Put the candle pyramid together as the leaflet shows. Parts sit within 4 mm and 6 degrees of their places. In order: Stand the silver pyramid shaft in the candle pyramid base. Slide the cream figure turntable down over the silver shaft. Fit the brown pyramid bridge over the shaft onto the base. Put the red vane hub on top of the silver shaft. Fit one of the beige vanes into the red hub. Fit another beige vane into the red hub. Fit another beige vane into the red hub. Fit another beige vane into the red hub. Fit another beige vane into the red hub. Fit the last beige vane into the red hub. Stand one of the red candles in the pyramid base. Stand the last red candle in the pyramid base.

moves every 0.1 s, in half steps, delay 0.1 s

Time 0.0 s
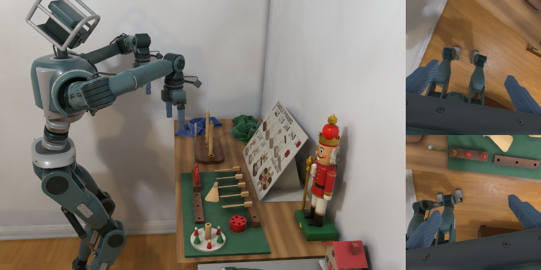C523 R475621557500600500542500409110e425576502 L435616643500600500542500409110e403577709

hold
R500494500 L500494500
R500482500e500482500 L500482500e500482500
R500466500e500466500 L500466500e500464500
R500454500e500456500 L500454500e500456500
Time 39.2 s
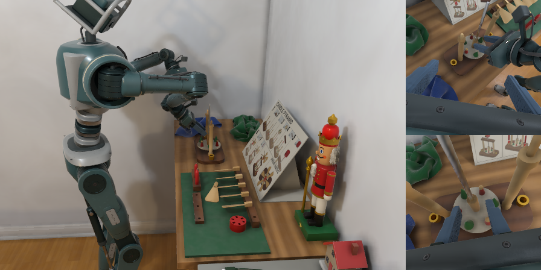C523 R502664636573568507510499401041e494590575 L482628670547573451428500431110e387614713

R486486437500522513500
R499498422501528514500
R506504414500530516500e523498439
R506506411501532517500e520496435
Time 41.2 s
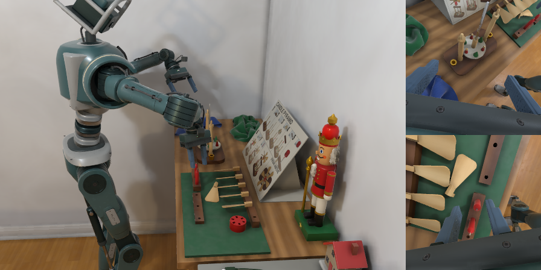C523 R496663548511597480414499450041e483585488 L482628670547573451428500431110e387614713

R498538433515532506500
R498540436515530506500
R499544440515530503500
R499546444514530502500
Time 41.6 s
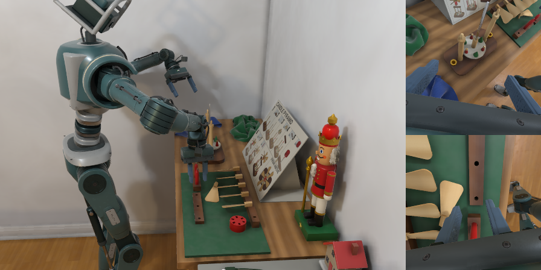C523 R496671533502599490404499472041e469584476 L482628670547573451428500431110e387614713

R499538457511524501500
R501528472508516501500
R500516484
R501506494501502502500
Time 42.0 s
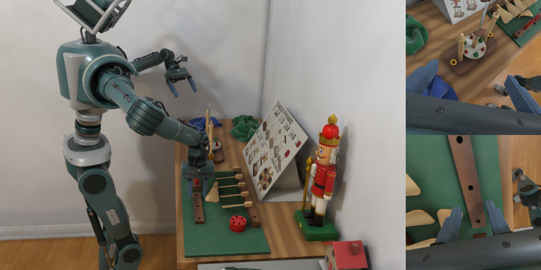C523 R495680524499600498400499490041e463583472 L482627670547573451428500431110e387614713

hold
hold
R500512503
R498524504
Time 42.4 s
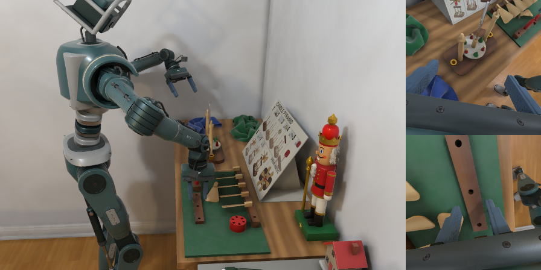C523 R495681523499600499400499491041e462583472 L482628670547573451428500431110e387614713

R497524502
R500518500
R500516500
R500514500
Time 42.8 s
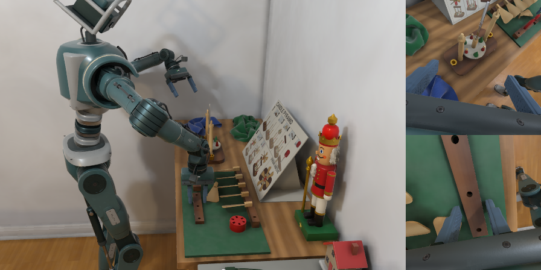C523 R495685523499600499400499491041e465584473 L482628670547573451428500431110e387614713

R500510500
R500506500
hold
hold
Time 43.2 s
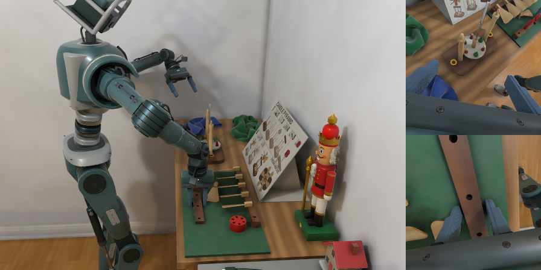C523 R495688523499600499400499491041e466585474 L482628670547573451428500431110e387614713

R500500500500500500460
hold
hold
hold
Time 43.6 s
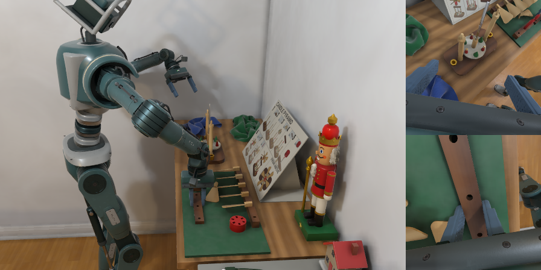C523 R495688523499600499400499491030e466585474 L482628670547573451428500431110e387614713

hold
hold
R500480500
R500460503500498500500
R496448511500488500500
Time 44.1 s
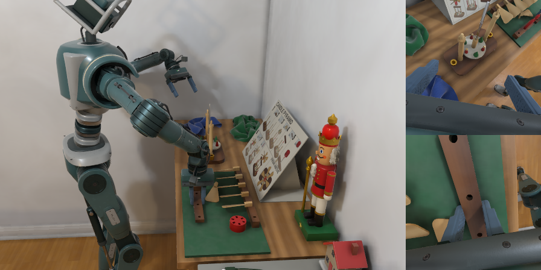C523 R495685523499600499400499491029e465585473 L482628670547573451428500431110e387614713

R493442521500476500500
R490434533500462500500
R488428543500450500500
R486424550498442501500
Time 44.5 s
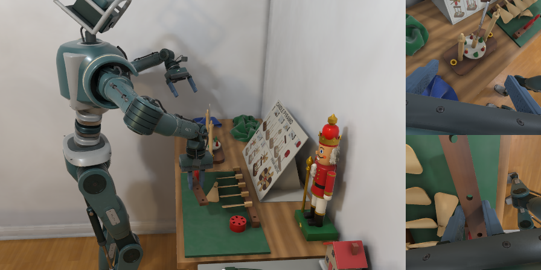C523 R493671529499600499405499468029e462582471 L482628670547573451428500431110e387614713

R483422556498438501500
R487422564500434500500
R492428570501432502500
R497434577501430502500e565494543
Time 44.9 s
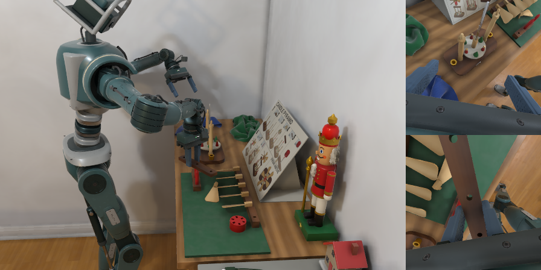C523 R491654542499600499432499427029e465582473 L482628670547573451428500431110e387614713

R499438580500430500500e573486554
R502442583500430500500e575484563
R504448586500430500500e571484574
R508452591500432500500e569478578
